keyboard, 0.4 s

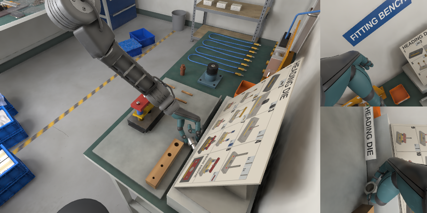R 102 621 396, 13 79 -60, 99 -3 17, 14, tips 13 27 124, 19 67 125, 7 44 67, -10 41 59. L 320 161 683, 0 100 0, -83 0 56, 96, tips 15 12 123, 21 -106 124, 4 -106 125, -13 -107 122. Camera 658, -2 74 67, 100 3 0

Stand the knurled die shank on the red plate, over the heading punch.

R> r3 w11 e8 x14 thumb 1 0 0 middle 0 1 -4 ring 0 1 -2
